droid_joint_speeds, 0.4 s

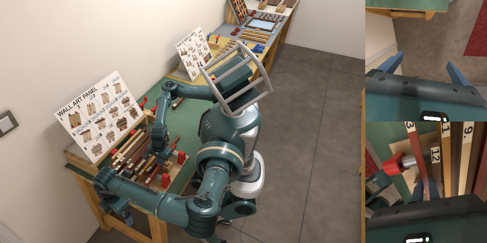R joints 90 -2 -94 97 -90 86 24, 328 100 87, 0 0 -100, 97 -25 0, 14. L joints -2 118 3 104 117 -84 78, 369 448 230, 0 -1 -100, -90 43 0, 110. Torso joints 321. Base. Camera 54 796 1059, 17 -71 -68, -97 -24 1

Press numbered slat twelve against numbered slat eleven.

[0.00, -0.01, 0.00, -0.02, 0.00, 0.00, -0.01, 1.00, 0.00, 0.00, 0.00, 0.00, 0.00, 0.00, 0.00, 0.00, 0.000, 0.000, 0.000, 0.000]
